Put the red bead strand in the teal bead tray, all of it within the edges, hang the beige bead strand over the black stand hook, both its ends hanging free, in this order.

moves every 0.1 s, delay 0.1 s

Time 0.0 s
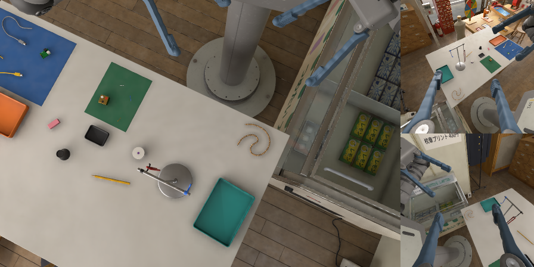C582 R498642323558560444432497426124e401662355 L541644312435567463462513592124e637651296

hold
R499501495500502500500
R497501488500505500492
R493504477501511500500
R490507465501516500495
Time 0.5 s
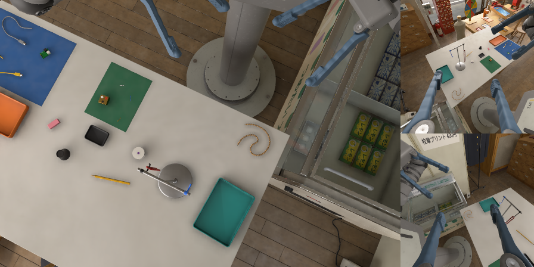C582 R497642319555560442429497430116e401661355 L541644312435567463462513592124e637651296

R490511458502520500500
R490514456501522499494
R492518457501524499500
R493522459501525499494
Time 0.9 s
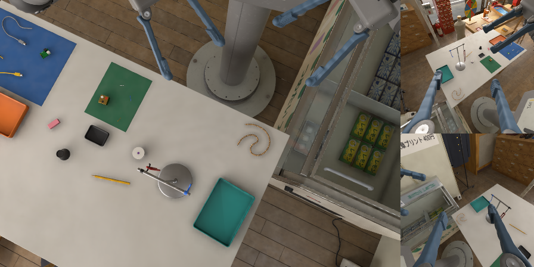C582 R494647305540561432414500449105e402658354 L541644312435567463462513591124e637651296

R495528461501525500500
R497533463501524500494
R498539466501524500500
R499543469501524500494
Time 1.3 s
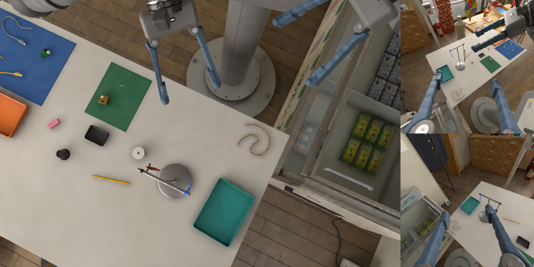C582 R492656293522562425404501473093e405656351 L541644312435567463462513591124e637651296

R498546474501524500500e517485484
R497547480501524500495e517477487
R494550486501524500500e517471489
R492552491502524500494e520469488
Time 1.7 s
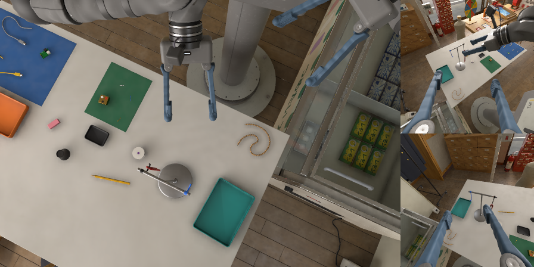C582 R491674284498564423400501504082e412650344 L541644312435567463462513591124e637651296

R490552495502524500500e523471487
R488550498502523500495e526475485
R487547499502523500500e528478484
R486543500502523500495e529482483
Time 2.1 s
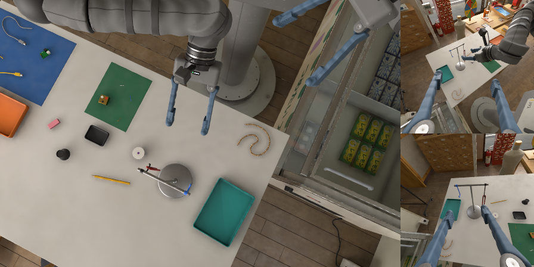C582 R487691283477565428405501532071e420641339 L541644312435567463462513591124e637651296

R485541499502523500500e529488482
R486541497502522499491e529495482
R484542489502521499500e527498483
R481542480502519500495e525499485
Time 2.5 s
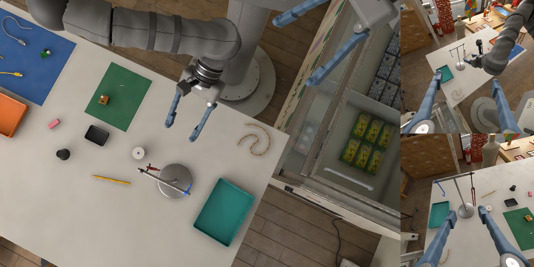C582 R482706281459567438417501555057e430638333 L541644312435567463462513591124e637651296

R476539471501516500500e520497489
R471533467501513500500e514494494
R471524470501510499500e507496498
R476515476501507499500e501500500
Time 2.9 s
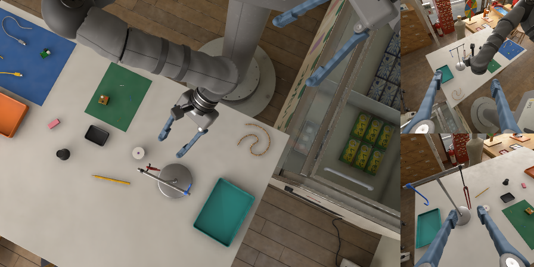C582 R473718271448567447428500569052e436636329 L541644312435567463462513591124e637651296

R485509485
R493504493500501500497
hold
R500500500
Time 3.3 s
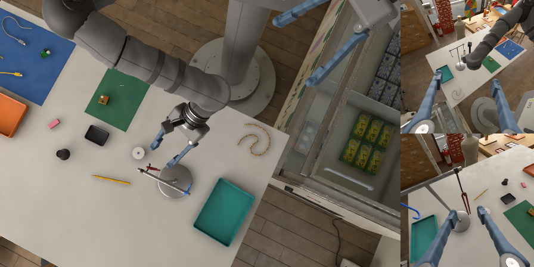C582 R469720267447568449430500572049e436637329 L541644312435567463462513592124e637651296

R500500500
hold
hold
R496504496500500500497
R491509491500500500493
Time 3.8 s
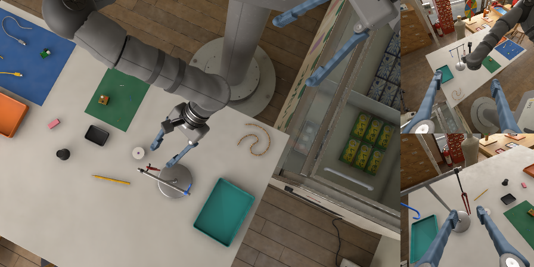C582 R469720267447568449430500571046e435637329 L541644312435567463462513592124e637651296

R484512485
R480512481
R480510481
R482506483
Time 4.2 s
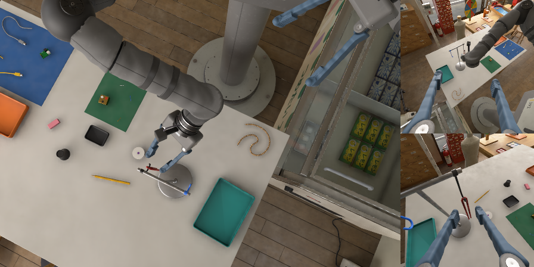C582 R463724261447568449430499572042e433641330 L541644312435567463462513592124e637651296

R489503489
R495501495500500500497
hold
R500500499500500500460
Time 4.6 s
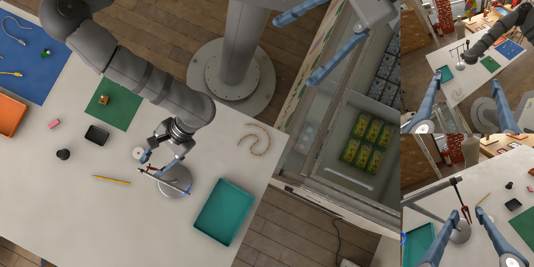C582 R460725259447568449430499572042e431643330 L541644312435567463462513592124e637651296

R500500500499500500461
hold
hold
hold
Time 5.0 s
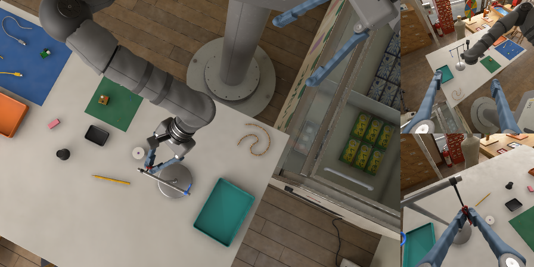C582 R460725259447567448430500572004e431643330 L541644312435567463462513592124e637651296

hold
hold
hold
hold
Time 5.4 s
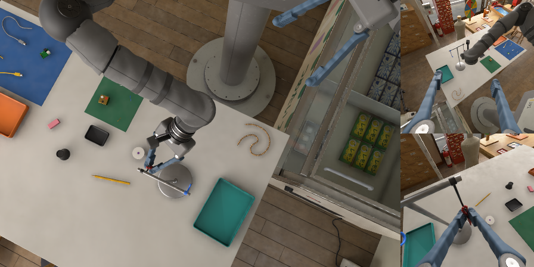C582 R460725259447567448430500572004e431643330 L541644312435567463462513592124e637651296

hold
hold
hold
R503496503
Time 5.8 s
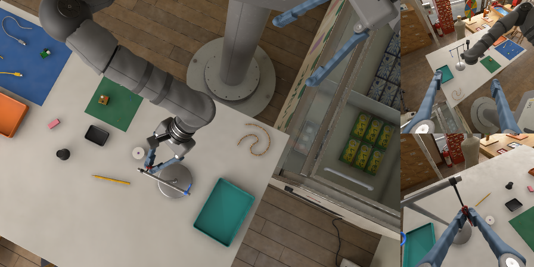C582 R460725259447567448430500572004e431643330 L541644312435567463462513592124e637651296

R507492508
R511487513
R512483515
R510477513
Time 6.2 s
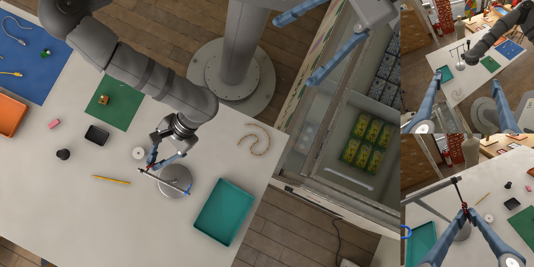C582 R463721262447567448430500572004e432640331 L541644312435567463462513592124e637651296

R508472510
R505466506
R503463504
R501460502
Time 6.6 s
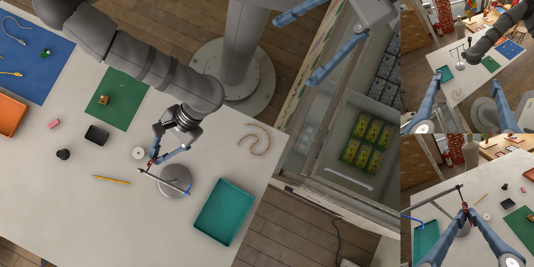C582 R466710265447567448430500572004e432633333 L541644312435567463462513592124e637651296

R501460502
R501466502
R501475502
R500485501
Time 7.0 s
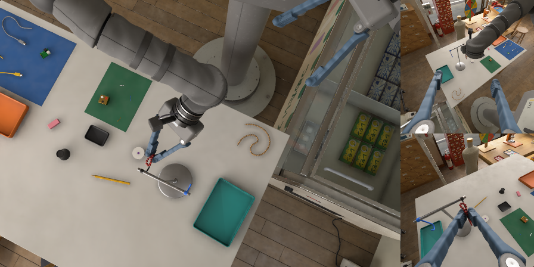C582 R466698265447567448430500572004e432626337 L541644312435567463462513592124e637651296

hold
hold
hold
hold
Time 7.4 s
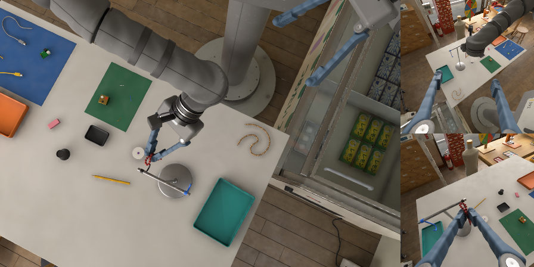C582 R466697266447567449430500572004e432625338 L541644312435567463462513592124e637651296

hold
hold
hold
hold
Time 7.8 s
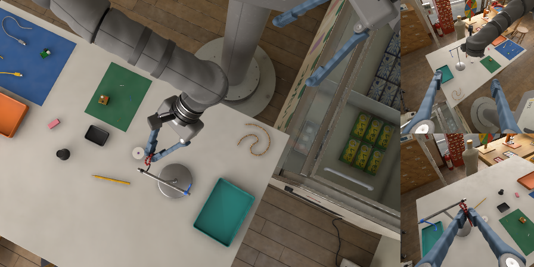C582 R466697266447567448430500572004e432625338 L541644312435567463462513592124e637651296

hold
hold
hold
hold
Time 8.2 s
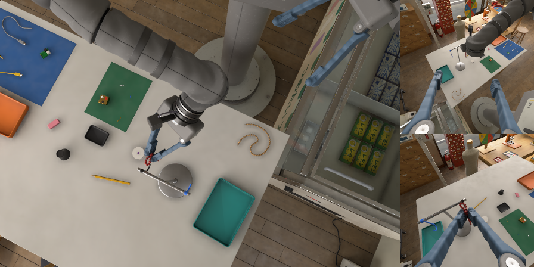C582 R466697266447567448430500572004e432625338 L541644312435567463462513592124e637651296

hold
hold
hold
hold
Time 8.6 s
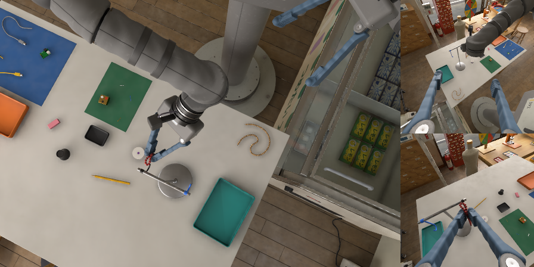C582 R466697266447567448430500572004e432625338 L541644312435567463462513592124e637651296

hold
hold
hold
hold
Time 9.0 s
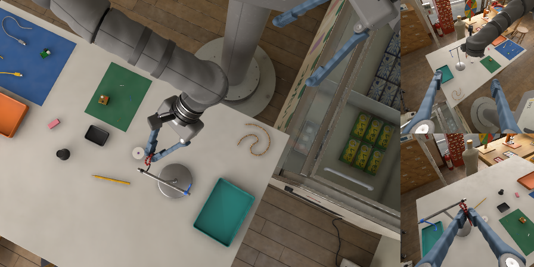C582 R466697266447567448430500572004e432625338 L541644312435567463462513592124e637651296

hold
hold
hold
hold
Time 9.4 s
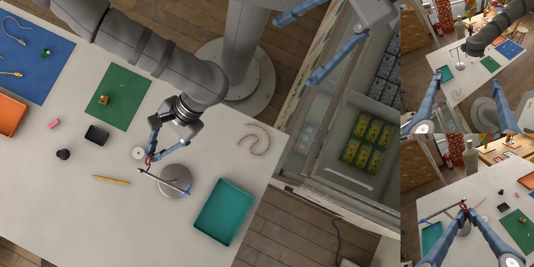C582 R466697266447567448430500572004e432625338 L541644312435567463462513592124e637651296

R506502498500498500500
R513504495500497500500
R524508491500494500500
R534511488500492500500
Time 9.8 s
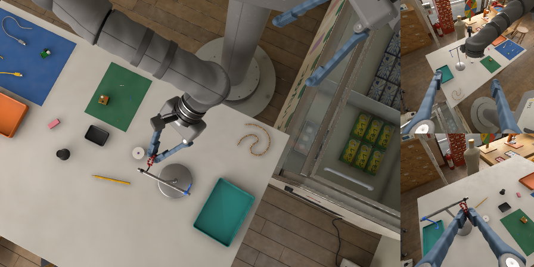C582 R469698264448567447428500570004e434626336 L541644312435567463462513592124e637651296

R545515484500489500500
R554517481500487500500
R560518479499485500500
R561520477499484500500e534516479
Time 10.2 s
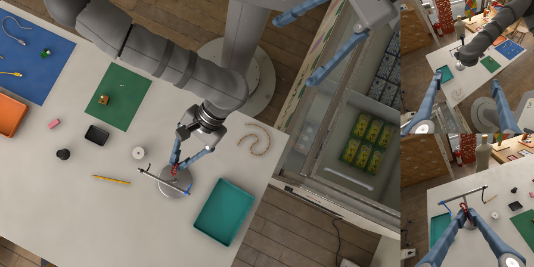C582 R486703258456567441419499559004e444630328 L541644312435567463462513591124e637651296

R558521472499484499500e535512482
R552521464499483499500e531515484
R541522454499483499500e521523485
R529522445499482499500
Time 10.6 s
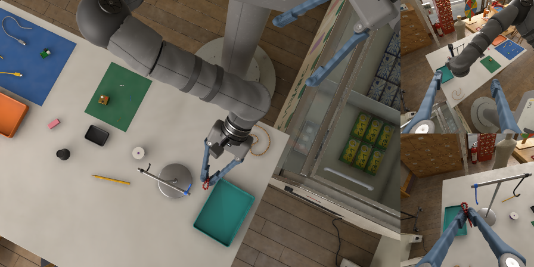C582 R505710246467567433410499543004e455635322 L541644312435567463462513591124e637651296

R518522439499483499500
R511521437499484500500
R507525438498485500500
R506531442499485500500
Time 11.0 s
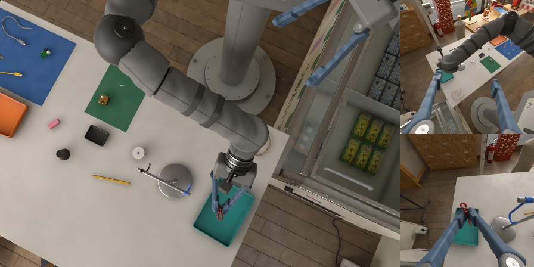C582 R510718226480567428404499526004e458648318 L541644312435567463462513591124e637651296

R504543456502488499500
R504552474506491498500
R504557495509495498500
R505556509510498498500
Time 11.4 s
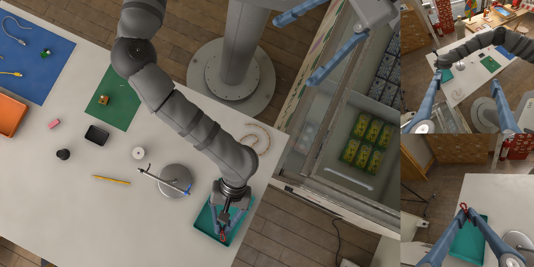C582 R512734214489571431401500515004e462663316 L541644312435567463462513591124e637651296

R506553520510499498500
R507551525510500498500
R508549527509500498500
R508548528509500499500e505519501
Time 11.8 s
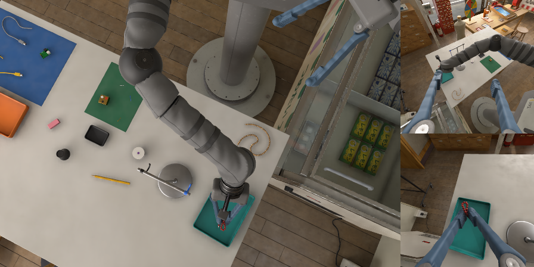C582 R514752222491579439401500514004e463672316 L541644312435567463462513592124e637651296

R509546527509500499500
R508541524509500499500
R506532519507500499500
R504523514505500499536
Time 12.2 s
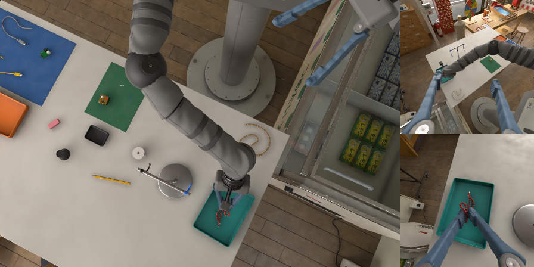C582 R517766230492585447401500514004e465678316 L541644312435567463462513592124e637651296

R502513508
hold
hold
hold
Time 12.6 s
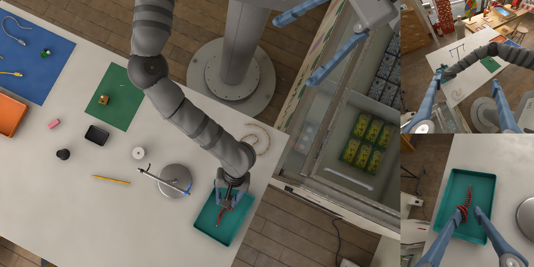C582 R518769232493586449401500514040e465680316 L541644312435567463462513592124e637651296

hold
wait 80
R500501501
R501497506500497500500
R502493512500493500500
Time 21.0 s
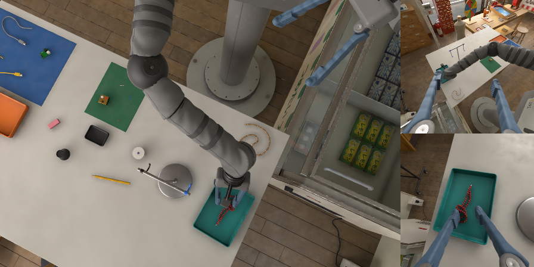C582 R518769233493586449401501514040e465680316 L541644312435567463462513592124e637651296

R503485522499487500500
R505478529498483499500
R506473534498479499500
R508472535498478499500
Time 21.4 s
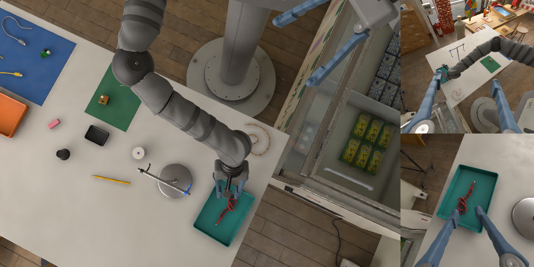C582 R520763241503585447400501496041e454674318 L541644312435567463462513592124e637651296

R510475536498477499500
R514479538498477498497e470482510
R518486541498477498500
R522492543498477498495
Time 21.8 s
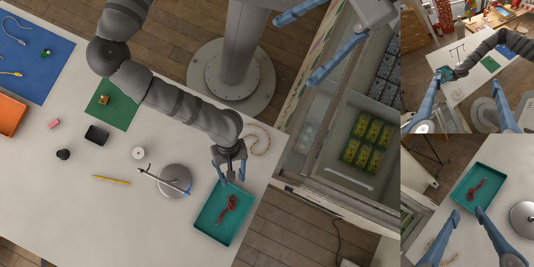C582 R524755254519583447405502469041e443667321 L541644312435567464462513592124e637651296

R524496544498477499500
R525497544498477499500
R525499544498477498500e490498505
R525499544498476498496
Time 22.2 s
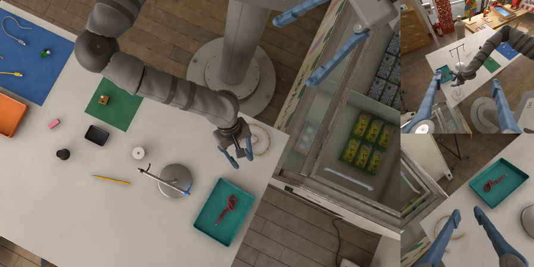C582 R532754269533581452417502445036e438667323 L541644312435567463462513592124e637651296

R525500544498476498500
R525500544498477499500
R524502542498477499500e499499500
R522505540498478499497e502499499
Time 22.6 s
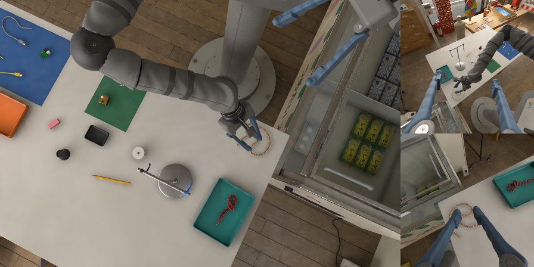C582 R541754284547579460435501424032e436667324 L541644312435567463462513592124e637651296

R519511535498480498500e503504499
R516519529499484499500e504512498
R512528520500489499500e505522499
R507533513e505529500
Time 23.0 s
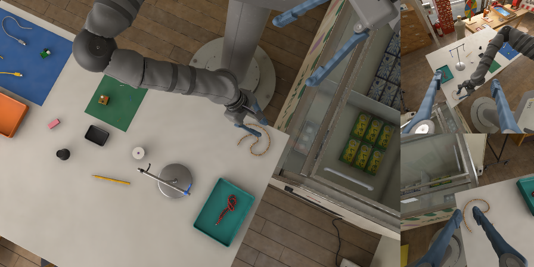C582 R547760294555578469451500413029e438670323 L541644312435567463462513592124e637651296

R503532507e503528501
R501526503e502523502
R500516501e501514501
Re500507501
